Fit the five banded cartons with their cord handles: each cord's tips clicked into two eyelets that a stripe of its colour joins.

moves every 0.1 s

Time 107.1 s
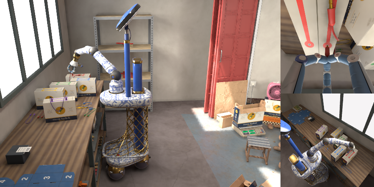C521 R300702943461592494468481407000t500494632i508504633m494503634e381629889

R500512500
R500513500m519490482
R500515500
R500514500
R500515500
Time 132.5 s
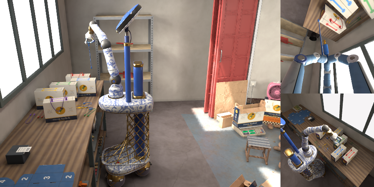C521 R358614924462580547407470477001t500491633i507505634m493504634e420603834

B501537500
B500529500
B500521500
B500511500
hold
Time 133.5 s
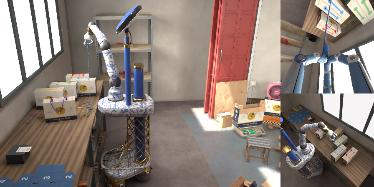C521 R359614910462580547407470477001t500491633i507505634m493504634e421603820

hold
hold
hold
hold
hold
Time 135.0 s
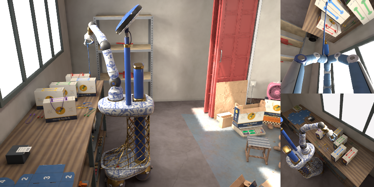C521 R359614910462580547407470477001t500491633i507505634m493504634e421603820

hold
hold
hold
hold
hold
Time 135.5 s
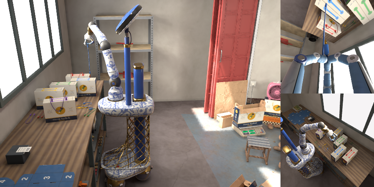C521 R359614910462580547407470477001t500491633i507505634m493504634e421603820

hold
hold
hold
hold
hold
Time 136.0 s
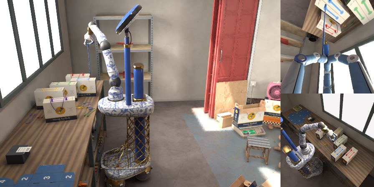C521 R359614910462580547407470477001t500491633i507505634m493504634e421603820

hold
hold
hold
hold
hold
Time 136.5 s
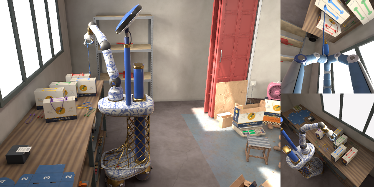C521 R359614910462580547407470477001t500491633i507505634m493504634e421603820

hold
hold
hold
hold
R498502500
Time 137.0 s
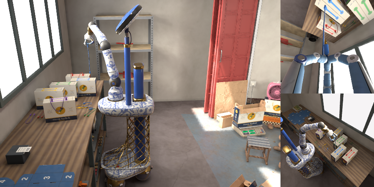C521 R359614910462580547407470477001t500491633i507505634m493504634e421603820

R495505500500499500500
R491510499499498499500
R488515499498498498500
R484520499498498498500
R480524499498497498500
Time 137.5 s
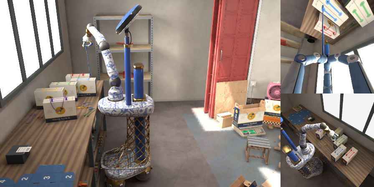C521 R353620909463582544407471475001t500491633i507505634m493504634e418604820

R478526499498496498500
R478529500497496498500
R479533502497497497500
R481536504496497496500
R482539507495498496500
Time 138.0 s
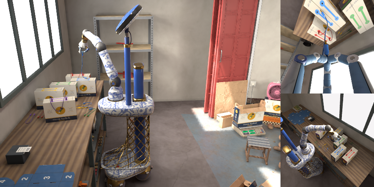C521 R342638910465586537408475471001t500491633i507505634m493504634e409607823

R483542509495499496500
R485544511496499495500
R485545514496500496500
R485545517497500498500
R485544518498500499500
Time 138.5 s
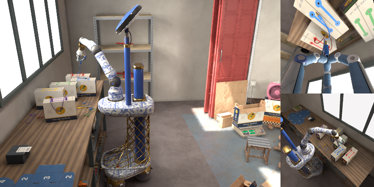C521 R333663917471591529406479472001t500491633i507505634m493504634e397615832

R485541516e480518512
R484539512
R484536505501499500500
R486533500500498500500
R488527495500497500500
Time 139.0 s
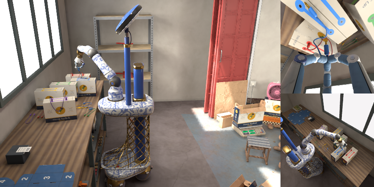C521 R325684922472592528407480471001t500491633i507505634m493504634e388624837

R489521492
R493513493500499499500
R496507495500499499500
R498504497
hold
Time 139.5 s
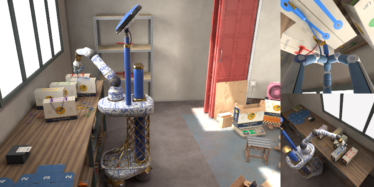C521 R321691919472592527407481468001t500491633i507505634m493504634e386625836

hold
hold
hold
hold
hold
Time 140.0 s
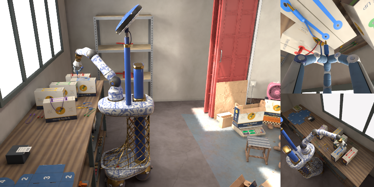C521 R321691919472592527407481468001t500491633i507505634m493504634e386625836

hold
hold
hold
hold
hold
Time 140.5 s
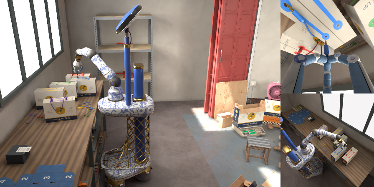C521 R321691919472592527407481468001t500491633i507505634m493504634e386625836

hold
hold
hold
hold
hold
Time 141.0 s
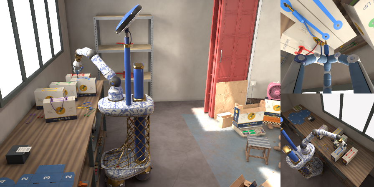C521 R321691919472592527407481468001t500491633i507505634m493504634e386625836

hold
hold
hold
hold
hold
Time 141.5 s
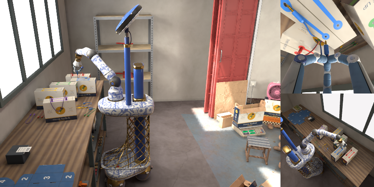C521 R321691919472592527407481468001t500491633i507505634m493504634e386625836

hold
hold
hold
hold
hold
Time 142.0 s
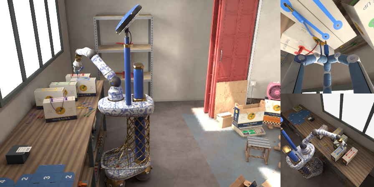C521 R321691919472592527407481468001t500491633i507505634m493504634e386625836

hold
R499504501
R499509501
R498514502
R498515502
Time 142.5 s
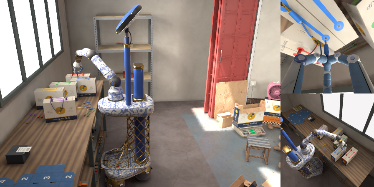C521 R321695919472592527407481468001t500491633i507505634m493504634e385626836

R497512503
R497508503
R497506502
R498503502
R501501500
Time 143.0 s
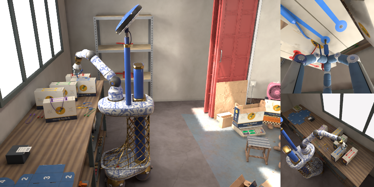C521 R319700921472592527407481468001t500491633i507505634m493504634e383629838

R504501498
R506500497
R507500497
R506500497
R504501497
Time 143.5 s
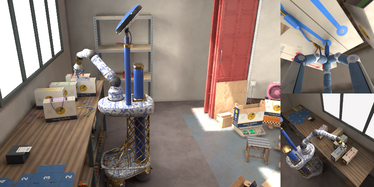C521 R322700919472592527407481468001t500491633i507504634m493504634e385626836

R502501498
hold
hold
hold
hold
R500503500t500510493i487492489m514491488
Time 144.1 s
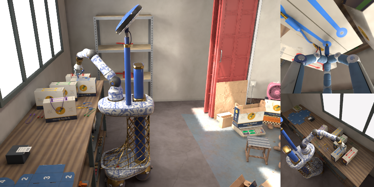C521 R323700919472592527407481468001t500491633i507504634m493504634e385626836

R500505500t500514490i482489483m519489482
R500509500i482489483m520488481
R500512500t500515489
R500513500
R500514500t500514489
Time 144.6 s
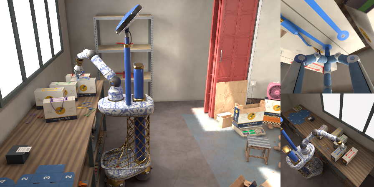C521 R323704919472592527407481468000t500492633i507505633m494504634e385626836

R499513501
R499512500
hold
R499511500
hold
hold
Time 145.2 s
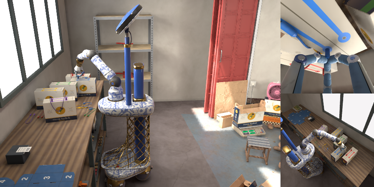C521 R323705919471592527407480468000t500492632i507505632m494504634e385627837

R499505500t500512491i484490486m517490484
R500500501500500500500t500503496i493495494m507495492
Rt500494500i504501499m495502498
R500501501t500490500i509504500m491505499
R500499501t500490501i511505501m489506500e498501498
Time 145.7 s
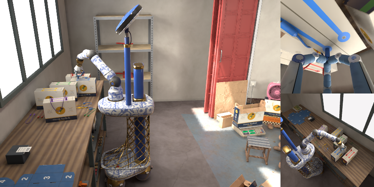C521 R323705919471592527407480468007t500487632i509506631m491505631e385627837

R500496501t500493501i510504502m493504501
R500489499t500498500i504502501
R501484500t500501500i500500501
R503481501500498499500
R506482502499495497500
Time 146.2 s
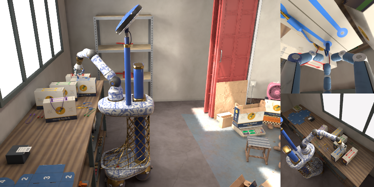C521 R324698919472592527407481467021t500482632i516509633m484509632e386625836

R511489502498490495500
R516497502497486493500
R521502503495482492500
R524503504494479491500
R522503504495481492500
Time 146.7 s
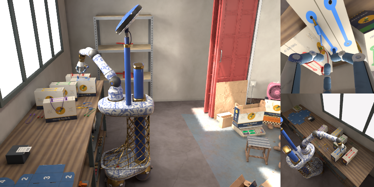C521 R333697920479597513418490443020t500482632i516509633m484509632e389626843

R518502502496484494500
R513501501496488496500
R508501501497493497500
R504501501499497498500
hold
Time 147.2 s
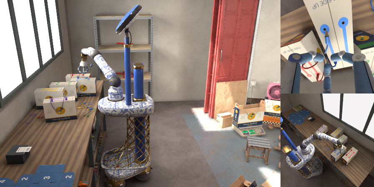C521 R340698921484599504430492429020t500482632i516509633m484509632e391628848

hold
hold
R500505500
R500511500500499500500
R500518500
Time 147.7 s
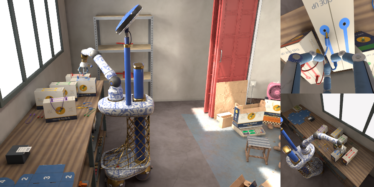C521 R340701921485599504431492428020t500482632i516509633m484509632e391628848

R501523500500499501500
R501521499e495503499
R501516500500499500500
R500511499
R500506500
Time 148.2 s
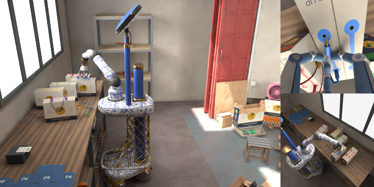C521 R340710921484599503432492427020t500482632i516509633m484509632e389630849

R500502500
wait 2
Rt500504500i496497500m504498500
R500501499
Rt500504500i496497500m504498500
Rt500504500i496498500m504497500
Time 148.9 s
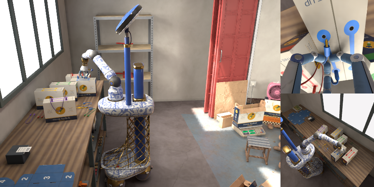C521 R340710920484599503432492427012t500486632i512507632m488507632e389630849

Ri496498500m504497500
Rt500504500i496498500m504497500
Rt500504501i496498500m504498500
Ri496498500m505498500
Rt500505500i495497500m505497499
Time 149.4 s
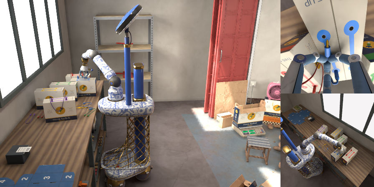C521 R341710920484599503432492427004t500490633i509506633m491505634e389630849

Rt500500499i499499499m506497498
Rt500502499i498498499m503498498
Rt500504497i495497496m506497495
R500497501t500507496i492495494m508495493
R500494500t500508496i491494494m510494492
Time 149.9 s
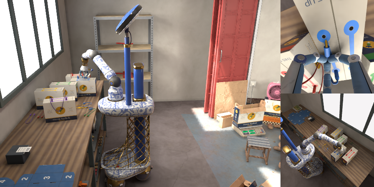C521 R340710920484599503432492427002t500491633i508505633m493505634e389630849

R500492500t500507496
R500491500t500506496i493495495m508495493
R501486500t500504498i495496497m506496495
R501481500i496497497
R500479500
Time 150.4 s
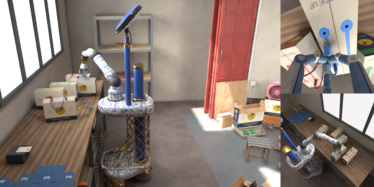C521 R341703920484599503432492427002t500491633i507505633m493505635e390628848

R500480500
R500485500
R500491500
R500496500
hold
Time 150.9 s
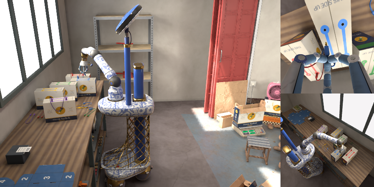C521 R341696920484599503432492427002t500491633i507505633m493505635e391627848

hold
hold
R501498500500503500500
R503497501501505500500
R506495501501509500500
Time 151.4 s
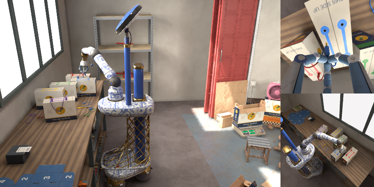C521 R342695921484599505428492431002t500491633i507505633m493505635e392627847

R508493502501514501500
R510492503502519501500
R513492503502522502500
R514494503502524502500
R514496503502524502500t500505497i495496496
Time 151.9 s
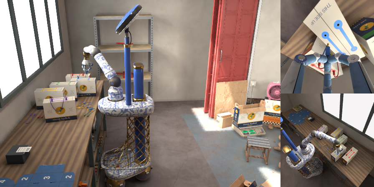C521 R348692923485598514407491464002t500491633i507505633m493505635e394622842

R511498503502520503500i494495495m507495494
R508499502501516503500t500506496m508495493e499497491
R506499502501511501500t500505497m507495494
R503500501501506500500t500504498i496497497m505496496
R502500500500503500500
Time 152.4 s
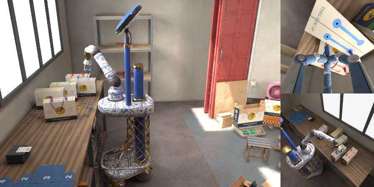C521 R352691924485597520402488485002t500491633i507505633m493505634e394620837

R501500500
hold
hold
hold
hold
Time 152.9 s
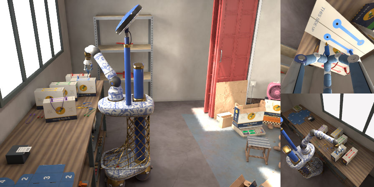C521 R352691924485597520402488486002t500491633i508505633m493505635e394620837

hold
hold
hold
R500503500
R500507499
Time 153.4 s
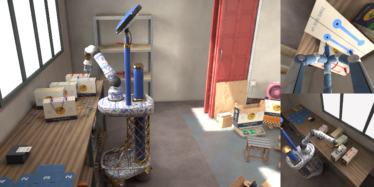C521 R352692924485597520402488486002t500491633i508505633m493505635e394620837

R499511498
R499514498
R499514499
R499512500
R498509501
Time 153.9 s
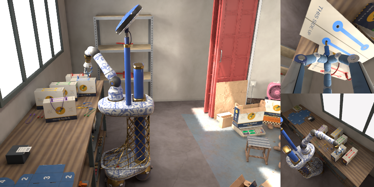C521 R351699923485597520402488486002t500491633i508505633m493505635e392621838

R498506502
R499504502
R500503502
R501501499
R503500497
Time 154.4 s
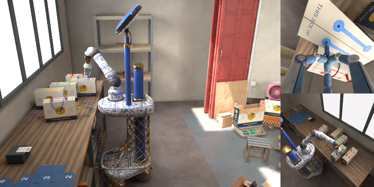C521 R351701923485597520402488486002t500491633i508505633m493505635e392622838

R505500496
R506500495
R506500495
R505500496
hold
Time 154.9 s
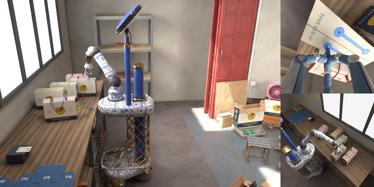C521 R354701921485597520402488486002t500491633i507505633m493505635e394619836

hold
R500501500t500504497m506496495
Ri495496496
Rt500505497i494496496m507495494
Rt500505497i494495496
Rt500506496i492494494m509494492
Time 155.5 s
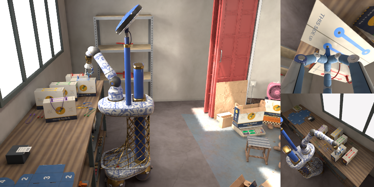C521 R354701921485597520402488486002t500491633i507505633m493505634e394619836

R500503500t500510493i488492490m513491488
R500506500t500513491i484490486m517489484
R500510500t500513490i484489485m518489483
R500512500t500513490i484490485m518488482
R500512500t500513490
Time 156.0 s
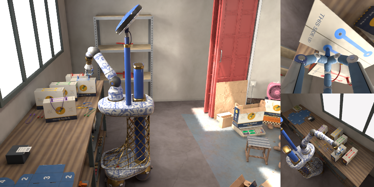C521 R354704921485597520402488486000t500492632i505505631m493505634e393620837

R500511500
R500508500i485490486
hold
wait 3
R500503500500500500500t500511492i487491487m516489485
R500501500t500503496i496496494m507494492
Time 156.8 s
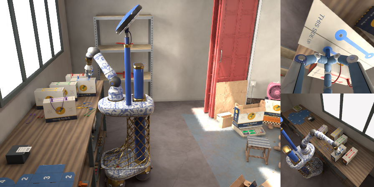C521 R354705921485597520402488486000t500493632i505505632m493506633e393620837

R499501500t500493500i507502500m496501498
Rt500490501i511504501m491503499
R500499500t500490502i512505502m490505501
R500495500t500493501i509504502m493504501
R501489500t500498500i503502501m497502501
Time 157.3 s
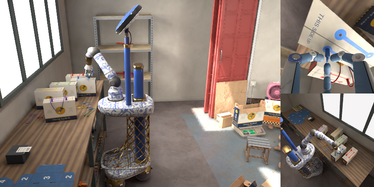C521 R354704921485597520402488486021t500481633i516509632m485509632e393620837

R501484499
R501482496500502500500t500501500i499499500
R500484491499505501500i499499500
R501494482498510501500
R502505473496515500500e498494480
